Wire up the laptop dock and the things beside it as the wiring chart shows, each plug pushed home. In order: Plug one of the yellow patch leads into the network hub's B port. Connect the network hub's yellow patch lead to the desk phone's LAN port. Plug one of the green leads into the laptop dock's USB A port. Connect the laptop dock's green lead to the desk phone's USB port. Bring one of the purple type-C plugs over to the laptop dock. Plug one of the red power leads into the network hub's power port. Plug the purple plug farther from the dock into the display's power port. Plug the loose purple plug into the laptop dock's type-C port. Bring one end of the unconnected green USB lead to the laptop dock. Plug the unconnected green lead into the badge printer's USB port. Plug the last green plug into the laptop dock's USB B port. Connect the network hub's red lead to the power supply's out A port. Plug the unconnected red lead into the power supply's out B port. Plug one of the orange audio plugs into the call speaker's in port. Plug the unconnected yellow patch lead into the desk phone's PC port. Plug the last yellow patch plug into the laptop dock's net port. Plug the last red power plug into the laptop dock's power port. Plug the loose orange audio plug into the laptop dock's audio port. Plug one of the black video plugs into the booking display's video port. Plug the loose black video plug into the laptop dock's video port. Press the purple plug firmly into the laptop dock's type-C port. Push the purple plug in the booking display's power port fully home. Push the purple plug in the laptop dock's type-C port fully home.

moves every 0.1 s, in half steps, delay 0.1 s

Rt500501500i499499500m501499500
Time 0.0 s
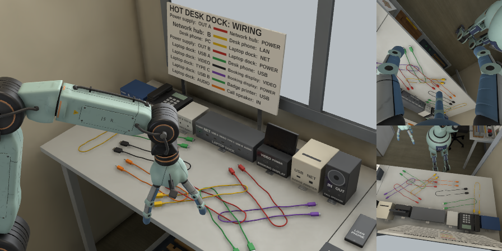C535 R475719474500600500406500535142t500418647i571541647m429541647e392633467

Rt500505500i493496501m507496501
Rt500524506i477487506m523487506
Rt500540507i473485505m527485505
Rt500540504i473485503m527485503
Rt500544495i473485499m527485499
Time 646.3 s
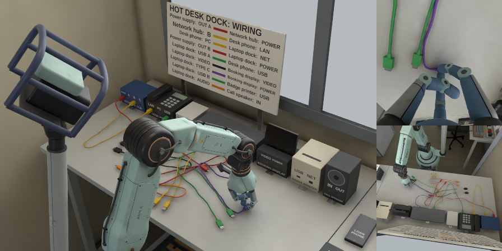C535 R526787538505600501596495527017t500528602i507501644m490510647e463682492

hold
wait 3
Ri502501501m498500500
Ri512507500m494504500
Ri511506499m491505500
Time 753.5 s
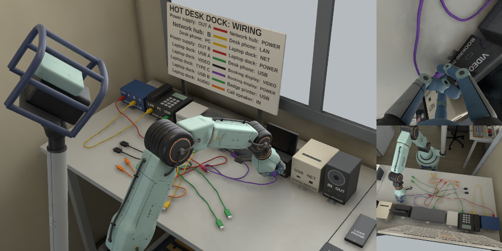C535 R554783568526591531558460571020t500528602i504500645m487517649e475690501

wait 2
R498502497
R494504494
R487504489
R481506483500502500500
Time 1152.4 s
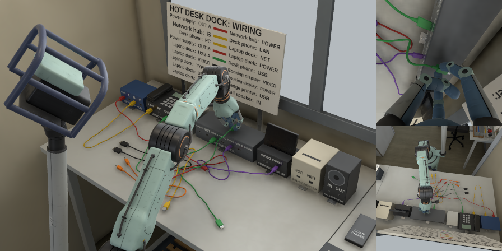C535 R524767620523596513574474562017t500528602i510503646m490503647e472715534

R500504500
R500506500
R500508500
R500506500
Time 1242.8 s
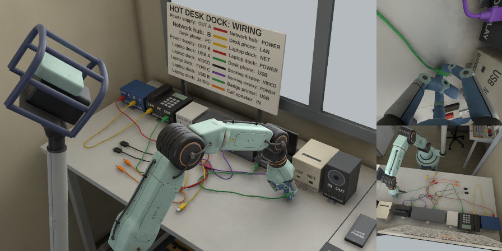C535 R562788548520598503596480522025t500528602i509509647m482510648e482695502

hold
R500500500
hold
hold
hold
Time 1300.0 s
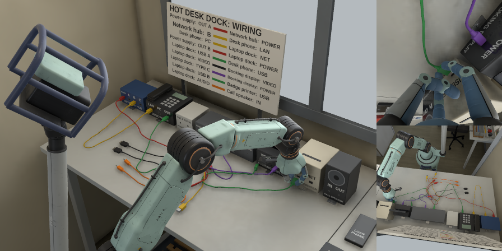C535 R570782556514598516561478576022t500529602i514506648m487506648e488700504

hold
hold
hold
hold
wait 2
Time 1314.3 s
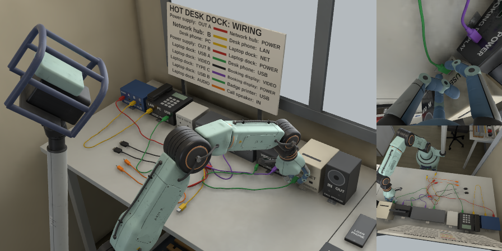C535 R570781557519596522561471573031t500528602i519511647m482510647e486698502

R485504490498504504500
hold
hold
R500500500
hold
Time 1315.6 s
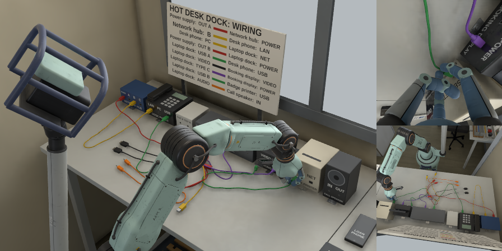C535 R568782556518596521563472573017t500528602i509505647m491505647e484696501

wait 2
R501500502
R505502504
R507502505
R508500507
R508498507i499501499m499504501
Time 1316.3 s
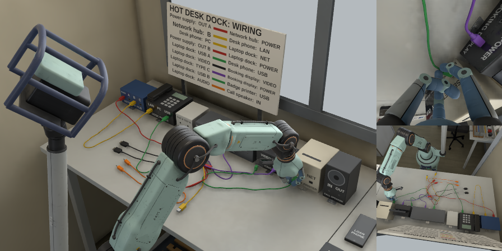C535 R569782556518596521563472573015t500529602i509504647m492503646e485697502

R509498508i499504500m499508502
R512500509i499507500m499513503
R513502511i499511501m499518504
R513502514i499515502m498523504
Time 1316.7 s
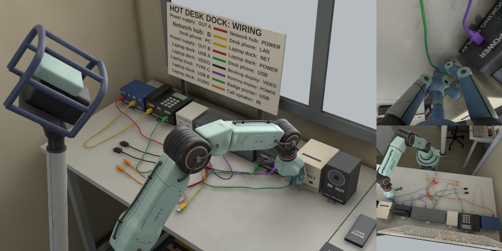C535 R570782557518596521563473573014t500528602i509501645m492500645e486698503

R514500515i498520503m497526505
R514502515
R516504519
Ri500504502m498506502
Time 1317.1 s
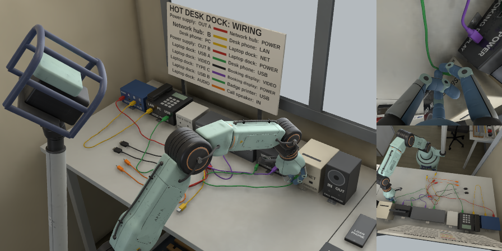C535 R570781557517596520563473573014t500529602i509503646m492502646e487699503

Ri500507503m498509502
Ri500511504m497515503
R511504510i501520505m497525505
Ri503526505m494528506
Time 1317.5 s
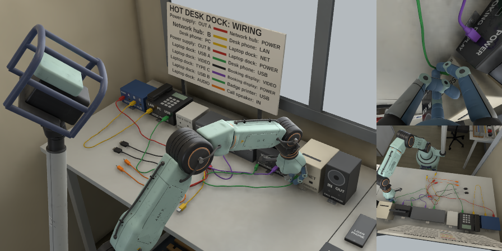C535 R571781558518596520563473573014t500529602i508497645m492496644e488700504

R509504508i506528505m491530507
R504506502
R498506497
R496506493
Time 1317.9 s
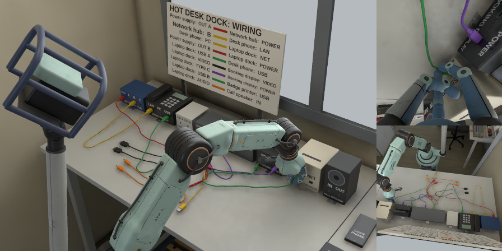C535 R570781557517596520563473573015t500529602i509504647m492503646e487699503

R496504493
R499502498i499492498m499492499
Ri498482495m501483496
Ri496475492m507473491
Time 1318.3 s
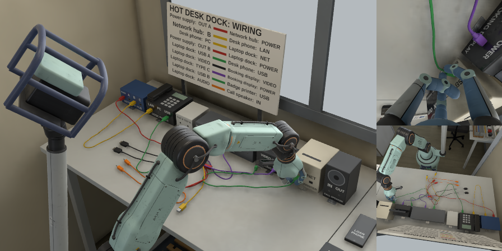C535 R568782555518596521563472573027t500529602i510514649m487515650e485696501

Ri498493498m504493497
Ri499505501m501505501
Ri499508502m500510503
Ri499507501m500508502
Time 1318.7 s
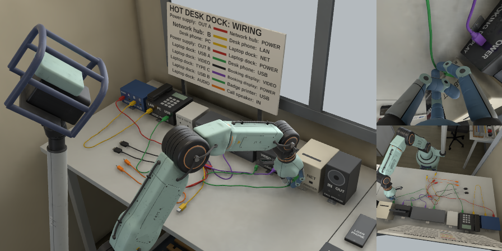C535 R569782555518596521563472573015t500528602i509498645m492497644e485697502

hold
Ri503505501m497505501
Ri509508500m490508500
Rm491507500
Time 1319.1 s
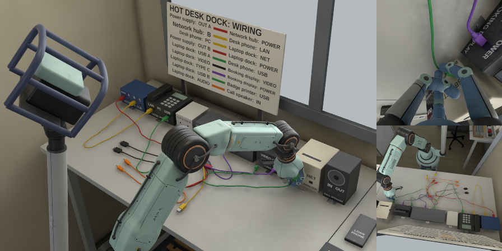C535 R569782555518596521563472573016t500529602i510504646m491504646e485696501

Ri506504500
hold
hold
hold
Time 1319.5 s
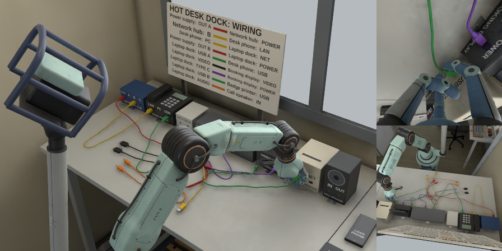C535 R569782555518596521563472573030t500529602i518510646m482511646e485697501

hold
hold
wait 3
R496484498
R493466492
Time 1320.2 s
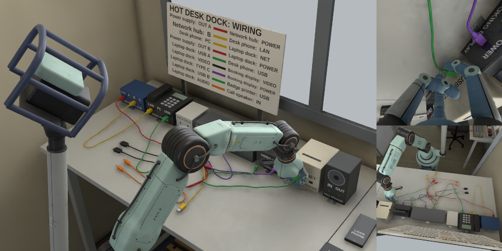C535 R568782555518596521563472573030t500528602i518510646m482511646e485697501

R488458484
R483462475
R473464469
R462470474498498501500
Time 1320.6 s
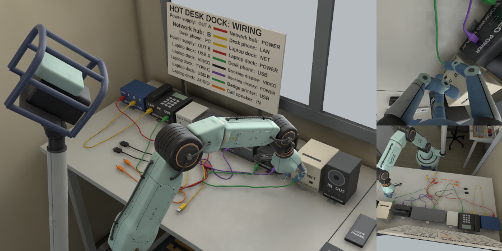C535 R565773551518596521563472573030t500529602i518510646m482511646e481692498

R449478492496496505500
R444486514494492506500
R441494534494490506500
R440500549492488507500
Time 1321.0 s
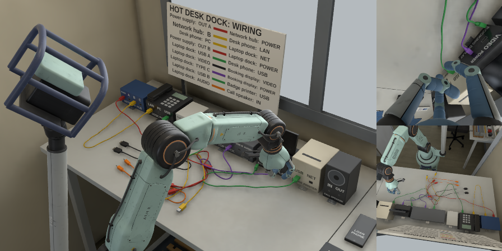C535 R554769551515597519560476576030t500528602i518510646m482511646e473687495

R449508555493486504500
R457516557495486503500
R465522555498486504500
R473524553499486503500
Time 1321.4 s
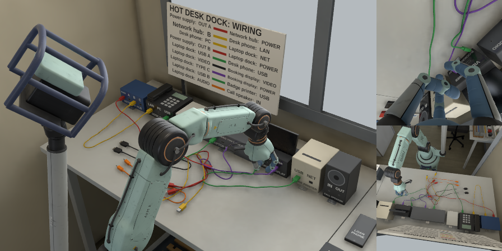C535 R543771563511598516553481583030t500529602i518510646m482511646e471688499

R483524550498488501500
R487524545498490501500
R490522538501490502500
R492518530501492502500
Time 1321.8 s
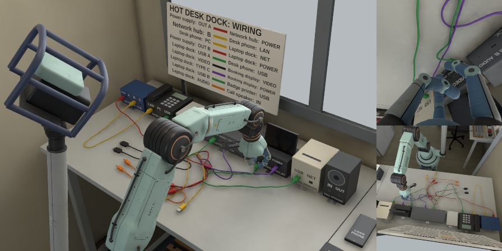C535 R539776574508599515545483587030t500529602i518510646m482511646e474692505

R497512518500494500500
hold
R500500500
hold
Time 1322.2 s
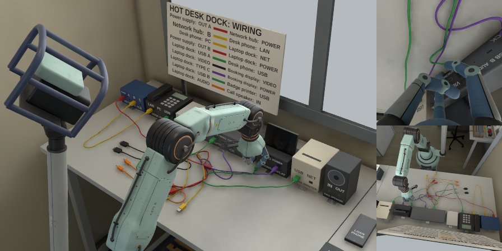C535 R538778577507599515542483589030t500528602i518510646m482511646e475694508

hold
R505502504503500498500
R508504509509502495500
R510506513513502495500
R512506512513500495500
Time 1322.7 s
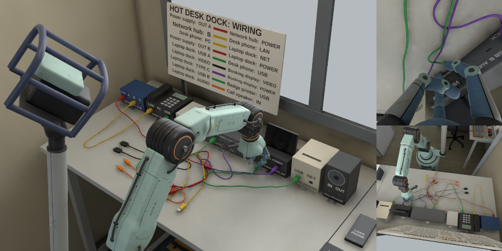C535 R539779578509598518542480588030t500529602i518510646m482511646e475694507

R512506512513500495500
R509504511510500494500
R506502506507500496500
hold
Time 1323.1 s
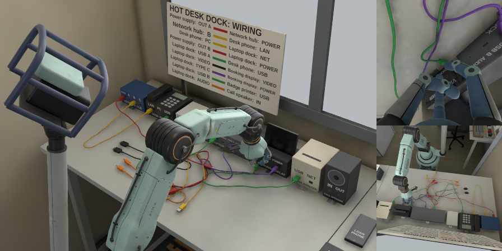C535 R542780581513595527542470586030t500528602i518510646m482511646e475693506

hold
hold
hold
hold
Ri499499500m501499500
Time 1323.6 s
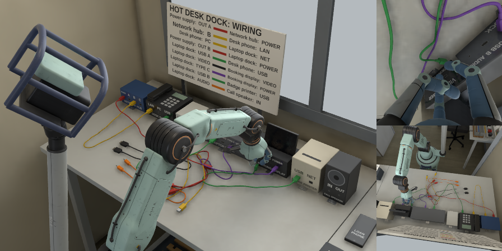C535 R542780581514595528542469585030t500529602i518510646m482511646e474693506

hold
hold
hold
hold
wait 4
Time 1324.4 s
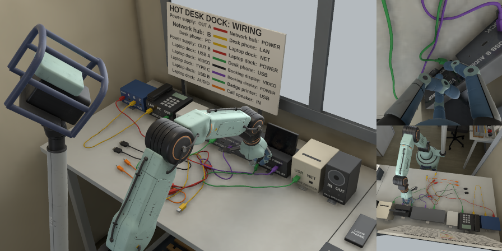C535 R542780581514595528542469585029t500529602i517509646m483510646e475693506

hold
R501502502500498500500
R499506503500494500500
R497510502502492499500
R497510502502492499500
R499508503502492499500
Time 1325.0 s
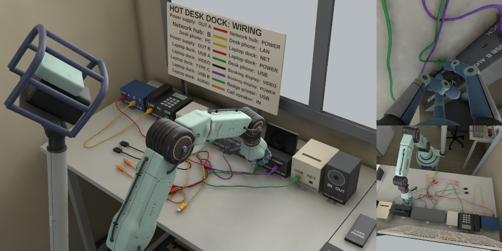C535 R542782581513595529538468587029t500529602i517509646m483510646e475693506

R499510503502492499500
R498512501502492499500
R498512501502494499500
R501512502
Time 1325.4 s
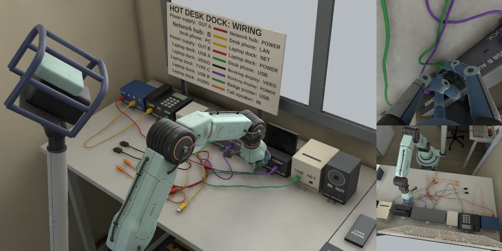C535 R541784582512594531533467588029t500529602i517509646m483510646e475693507

R501510502500498500500
R500510500
R500512500
R501510502
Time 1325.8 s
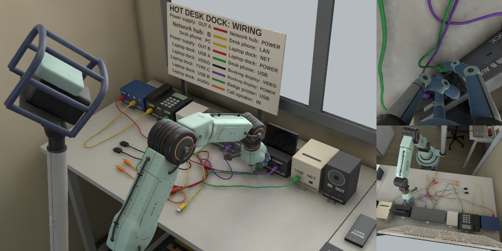C535 R541786582511594532531466589029t500528602i517509646m483510646e476694507

R501508502
R500506500
hold
hold
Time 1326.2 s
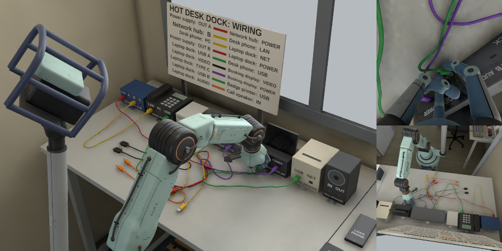C535 R541788582511594532531466589029t500529602i517509646m483510646e477695508

R500500500
hold
Ri492496500m508495500
hold
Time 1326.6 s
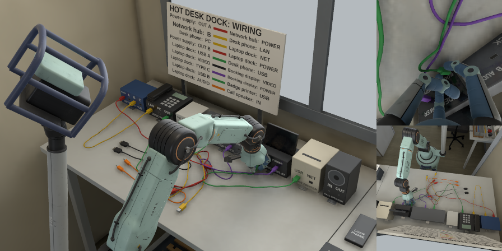C535 R541788582511594532531466589028t500528602i516509646m483510646e477695508

Rm507496500
Ri495497500m505497500
Ri493497499m507497498
Ri491496498m510497497
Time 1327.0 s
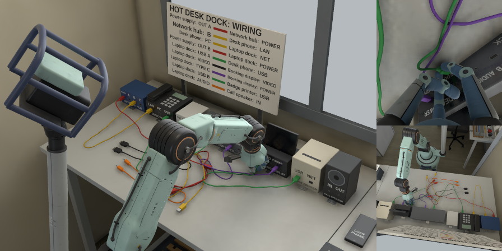C535 R541788582511594532531466589020t500529602i511505648m488505648e477695508

Ri489497496m512497495
Ri487497494m514497494
Ri486498492m515498492
hold
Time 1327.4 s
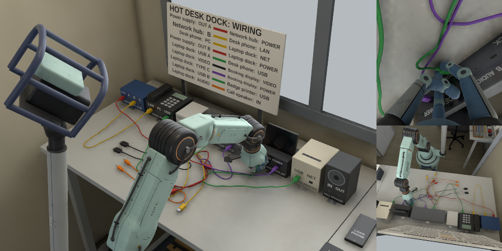C535 R541788582511594532531466589018t500529602i510504648m490504648e477695508

hold
hold
hold
R497492499503504501500
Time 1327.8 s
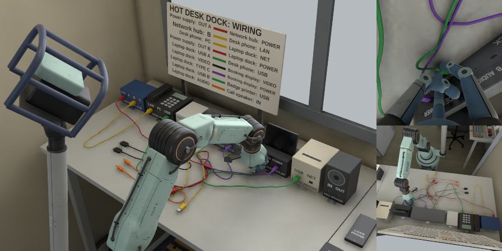C535 R541788582511594532531466589018t500528602i511504647m490504647e477695508

R495482499504508500500
R494476497503508498500
R492474498502510499500
R490470503502512499500
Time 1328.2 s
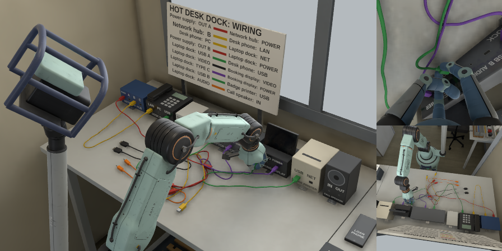C535 R540784582514593533535464586018t500529602i511504647m490504647e475693506

R489468504502512499500
R486468508502514499500
R485468511500516500500
R486468515500516500500
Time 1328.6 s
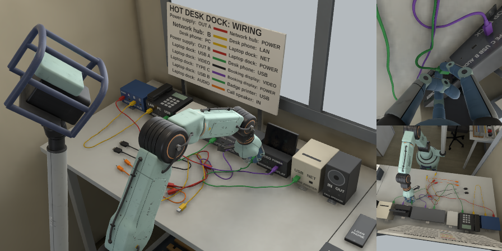C535 R538777583518593533544463582018t500529602i511504647m490504647e471690504

R486468520502516499500
R486470524502516499500
R486470527502516499500
R489474529503514498500
